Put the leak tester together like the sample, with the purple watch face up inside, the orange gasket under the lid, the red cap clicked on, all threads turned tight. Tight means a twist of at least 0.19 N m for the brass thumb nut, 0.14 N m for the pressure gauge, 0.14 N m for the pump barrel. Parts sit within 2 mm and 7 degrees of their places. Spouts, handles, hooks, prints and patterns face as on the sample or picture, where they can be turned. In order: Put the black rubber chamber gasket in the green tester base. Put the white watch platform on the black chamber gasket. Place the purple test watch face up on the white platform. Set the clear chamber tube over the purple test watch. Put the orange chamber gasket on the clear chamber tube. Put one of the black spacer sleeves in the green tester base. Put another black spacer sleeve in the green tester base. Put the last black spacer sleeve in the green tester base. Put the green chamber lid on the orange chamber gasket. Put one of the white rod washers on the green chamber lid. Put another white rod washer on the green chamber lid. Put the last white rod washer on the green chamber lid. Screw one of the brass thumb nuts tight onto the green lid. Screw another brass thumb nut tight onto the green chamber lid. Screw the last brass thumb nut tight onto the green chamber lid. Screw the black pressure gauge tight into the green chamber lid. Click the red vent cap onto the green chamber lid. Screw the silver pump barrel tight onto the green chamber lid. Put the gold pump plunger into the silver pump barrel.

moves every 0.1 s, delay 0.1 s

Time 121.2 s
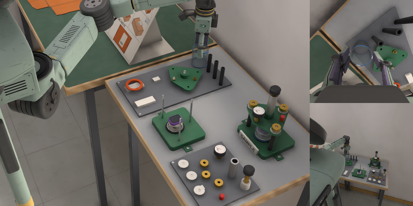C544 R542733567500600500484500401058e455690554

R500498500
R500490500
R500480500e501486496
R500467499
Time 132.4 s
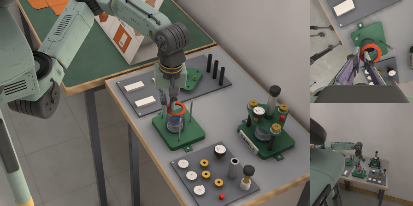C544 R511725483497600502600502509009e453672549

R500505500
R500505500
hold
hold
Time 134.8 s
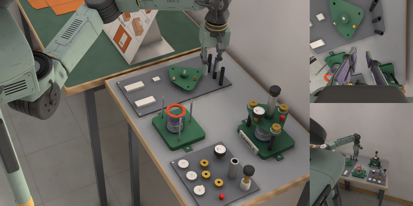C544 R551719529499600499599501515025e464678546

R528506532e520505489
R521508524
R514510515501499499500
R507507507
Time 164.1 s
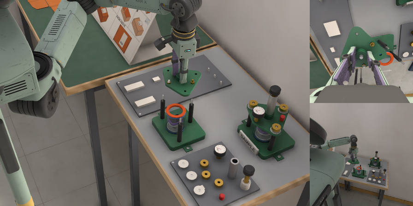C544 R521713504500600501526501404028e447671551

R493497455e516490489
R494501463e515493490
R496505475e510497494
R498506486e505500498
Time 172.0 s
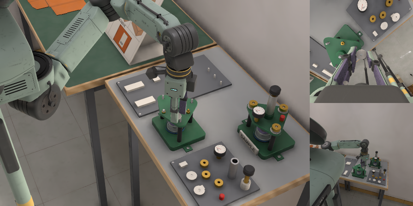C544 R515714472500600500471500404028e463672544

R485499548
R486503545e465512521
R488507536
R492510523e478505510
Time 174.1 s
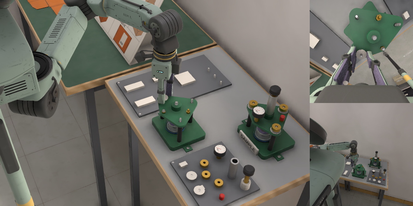C544 R508723494500600500471500404028e444681555

hold
R500502500500500500511
hold
hold
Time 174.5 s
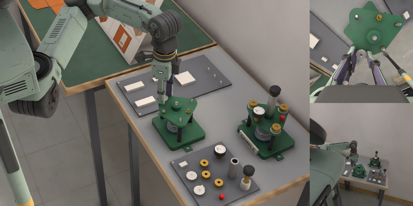C544 R508723494500600500471500404036e444681555

hold
R500501500
hold
R500496500
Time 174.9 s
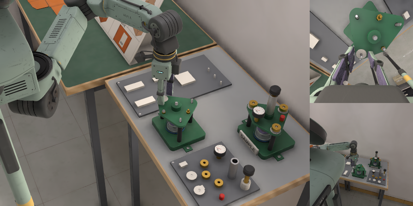C544 R508723494500600500471500404039e444681556

R500487500
R503479491e507484493
R509478475e520479486
R514484462e531480480
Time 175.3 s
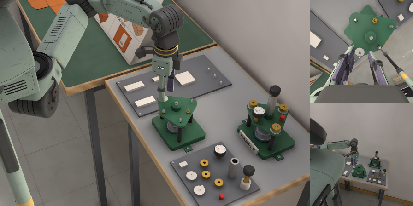C544 R510714487500600500471500404039e448675552

R517492454e537483476
R517499451
R517504451
R517510453
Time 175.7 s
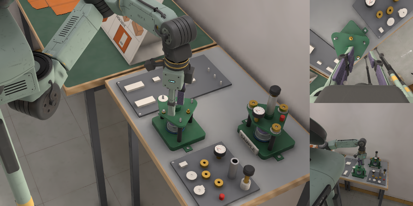C544 R517714469500600500471500404039e465669541

R517517454
R515525458e537516475
R514532462e536524477
R513536466e529519478
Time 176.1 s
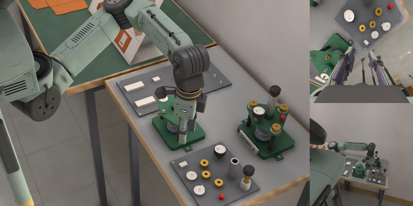C544 R524726448499600500471500404039e482674529

R512536468
R509532475
R506526484
R503516492
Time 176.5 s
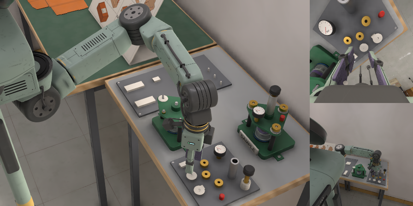C544 R528739439500600500471500404039e490680521

hold
R500501500
hold
hold
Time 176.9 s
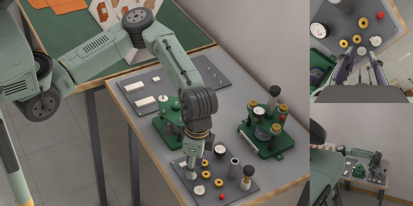C544 R528739438500600500471500404039e491681521

R500506499
R500511499
R500513499
R499511500e501502499
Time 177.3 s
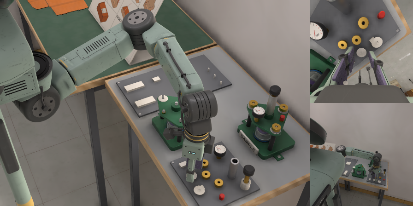C544 R528743438500600500471500404039e491683521

R499507500
hold
hold
R501500500500500500486
hold
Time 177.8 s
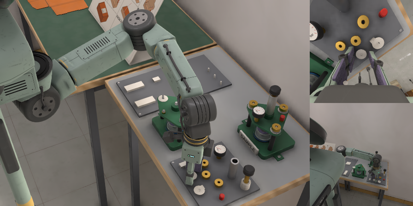C544 R528745438500600500471500404039e491683521

R500500500
hold
R500498501
R500491502
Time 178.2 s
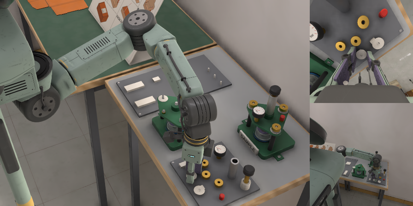C544 R528745438500600500471500404028e491683521

R500482505500499500500
R500473514500495500500
R501467523500492500500e484483513
R501464530500491500500e480481516
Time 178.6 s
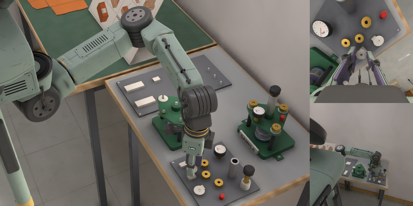C544 R528736442500600500476500403028e487678524

R501464533500491501500e479483517
R501468532500491501500
R501471532501490500500
R501478532501489500500
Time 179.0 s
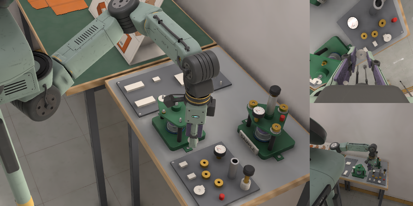C544 R528719458500600499491499400028e478672532

R502486534501487500500
R502493540500486500500e477497518
R501497546500487500500e474499520
R501499547500489500500e475502519
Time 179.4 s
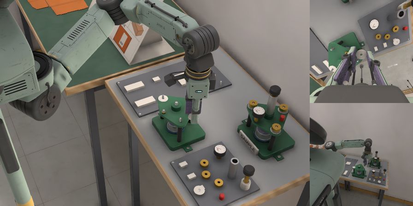C544 R529715472500600500509500400028e468671540

R502501543500489500500e478503516
R501504532501490500500
R500506520501493500500
R500505509501496500500
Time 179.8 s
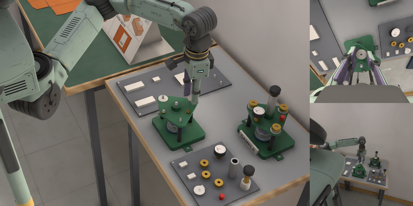C544 R529716489500600500524500403028e460673545

hold
hold
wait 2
R501501500
R501503500
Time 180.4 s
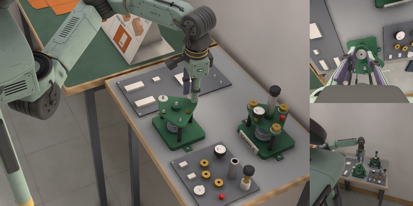C544 R529717490500600500526500404028e460673546

R500504500
R500505500
R500505500
R500505500
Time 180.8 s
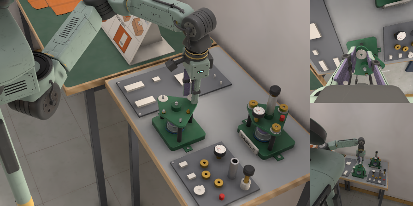C544 R530719490500600500526500404028e460674546

R500505500
R500506500
R500506500
R500505500
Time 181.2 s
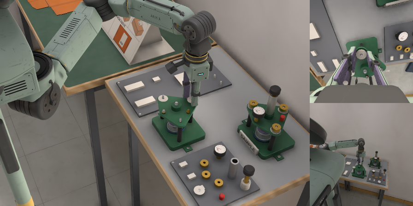C544 R530722490500600500526500404028e460675546

R500505500
hold
hold
R500502500500500501510
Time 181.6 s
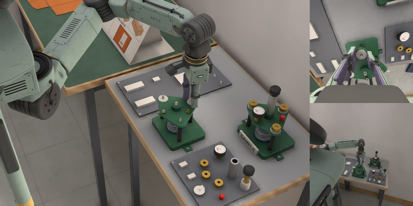C544 R530723490500600500526500404028e461676547

hold
hold
hold
R501500500
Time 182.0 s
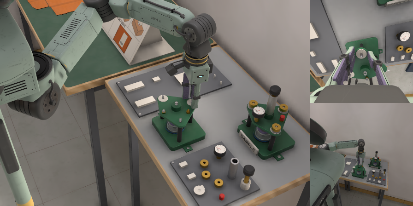C544 R529723490500600500526500404038e461676546

R501491500
R500482497e499489496
R500481481500498499500e507485489
R502486463500495500503e517485483
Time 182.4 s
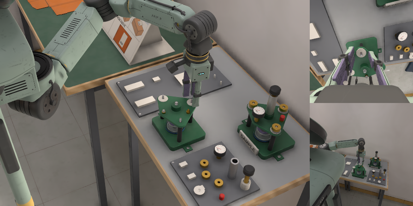C544 R530718489500600500527500404038e462672544

R503494452500494500500e524487477
R502500448500493500500e527492475
R502507449500493500500e532507477
R502513450499494500500e533511477
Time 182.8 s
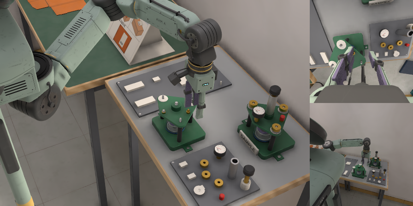C544 R531716468500600501536501407041e474670534

R503520452499494500500
R502524452499494500500
R502526453500495500500
R502525455500495500500
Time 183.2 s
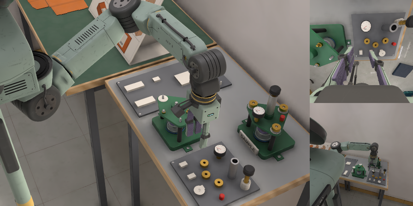C544 R532726444499600501545501411041e487673522

R502526456499495499500e521505471
R502525462499496499500
R501522471499496500500
R501517483499497500500
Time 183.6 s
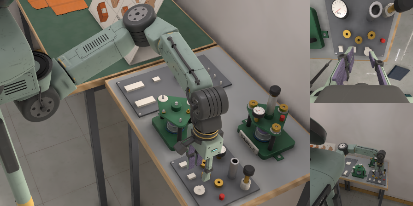C544 R532736429499600500550501413041e495676510

R501509493
hold
hold
hold
R499506499500496500500
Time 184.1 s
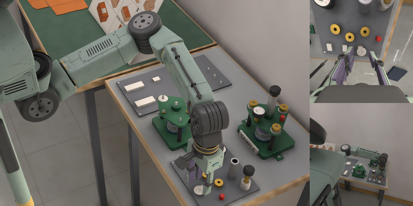C544 R533739426500600500552500414041e496677509

R498511498500493500500
R499513499500495500500
R499512500
R499507500
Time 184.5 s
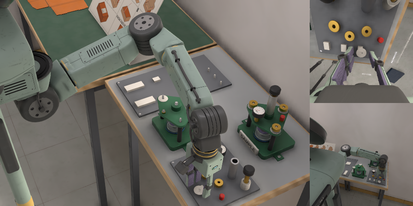C544 R532744426500600500558500418041e497679509

hold
hold
R501500500500500500484
hold
R500500500
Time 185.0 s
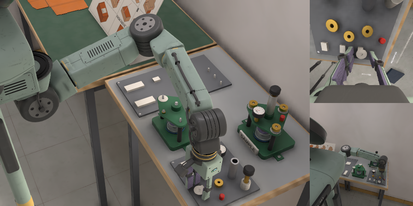C544 R532745426500600500558500418036e497680509

hold
hold
hold
R500495500e498494499
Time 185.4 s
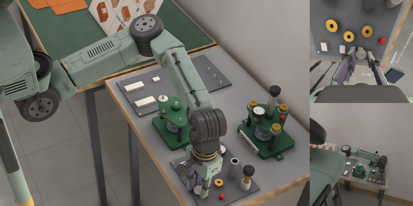C544 R532745426500600500558500418028e497680509

R500487501500499500500
R498480508500496500500
R495476518500492500500e491497516
R492474529500489500500e487500525
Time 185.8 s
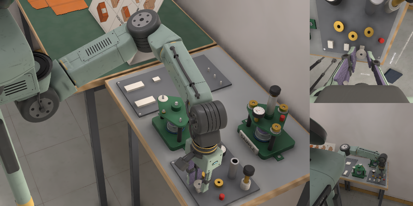C544 R531737429500600500562500422028e494676512

R490473536500488500500
R489472540500487500500
R489471540501486500500
R489472540501486501500
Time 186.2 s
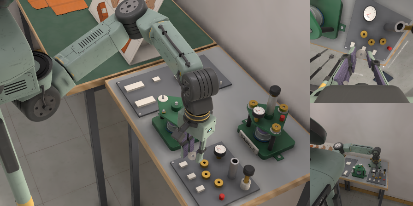C544 R526725446501600500577499436028e484673526

R489474542500487501500e469487525
R489479542500487501500e467489525
R489486539501486501500e469492523
R492495531501487500500
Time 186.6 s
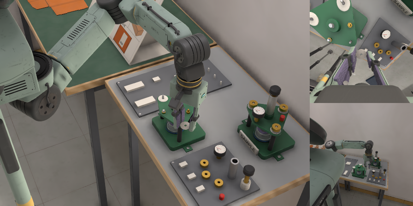C544 R522716464500600500588500453028e470668537

R495503522500491500500
R497507513500494501500
R499504505
hold
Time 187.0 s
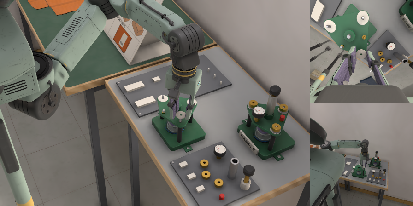C544 R520717470500600500592500462028e465669541

R500500500
hold
R500501500
R500503499
R500505499
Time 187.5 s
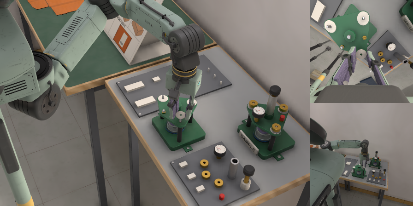C544 R520718470500600500592500462028e465669541

R500506500
R500506500
R500506500
R500505500
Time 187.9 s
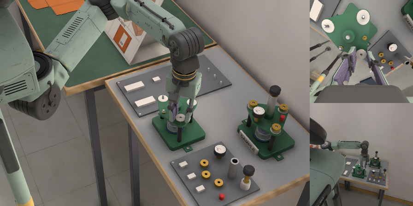C544 R520721470500600500592500462028e466670541

R500505500
R500505500
R500506500
R500505500
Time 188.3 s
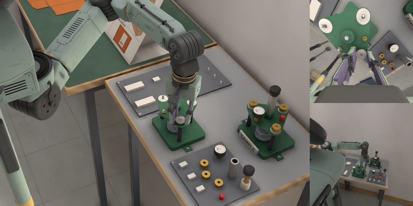C544 R520723470500600500592500462028e466672541

hold
hold
R500501500
R500500500500500500511
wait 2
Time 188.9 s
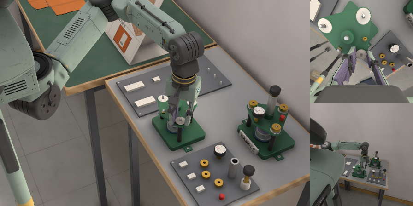C544 R520723470500600500592500462030e466671541

hold
R500499500
R502490498
R505482494500500500497
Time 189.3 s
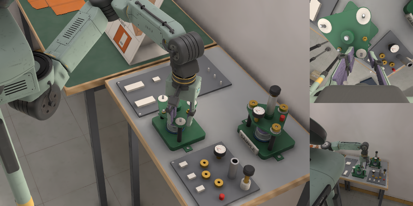C544 R520721470500600500592500462039e466671541

R516484482500499500500
R526494470500497500500e533504475
R528513467500496500500e537514474
R525530470500497500500
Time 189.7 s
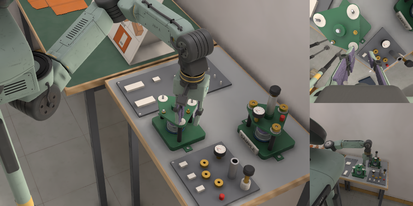C544 R528717461499600500593501464036e478672532

R521540475500498499500
R517540479500498499500
R512534485
R507524492
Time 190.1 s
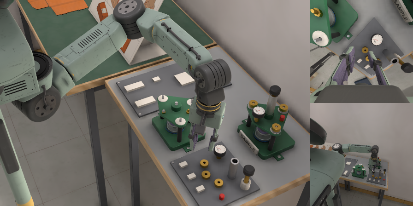C544 R537735450499600501595501467036e488680524

R502512497
R500504499
hold
hold
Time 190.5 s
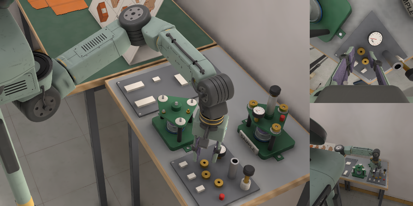C544 R538738449500600500595500467036e488681524

R500507500
R500514499e500502501
R500516499e500504502
R500513500
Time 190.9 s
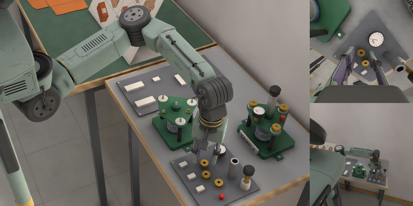C544 R538743449500600500595500467036e489683524

R499509500
hold
hold
R500499500500499500483
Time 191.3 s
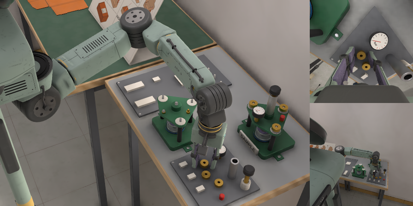C544 R537745449500600500595500467036e489684525

hold
hold
hold
hold
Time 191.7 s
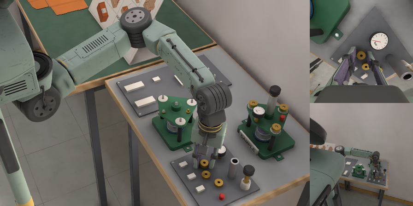C544 R537745449500600500595500468024e489684525

hold
R500498500500500500495
R499490502500499500500
R496480506500498500500
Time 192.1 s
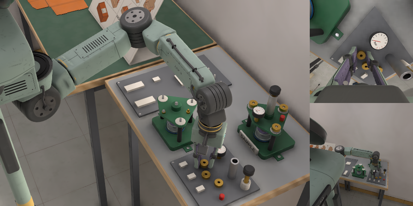C544 R537742449500600500595500469023e488683525

R492468513500496500500
R489460518500494500500e481478513
R486455521500494500500e478476514
R485456522500494500500e477478513
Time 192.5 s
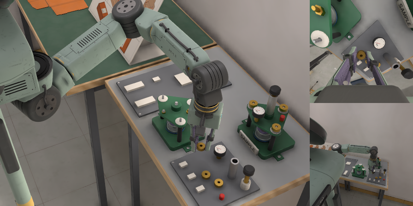C544 R532724457501600500597499477023e481675530

R485464523500492501500
R485474523500491501500
R481482529500489501500
R476488537500486501500
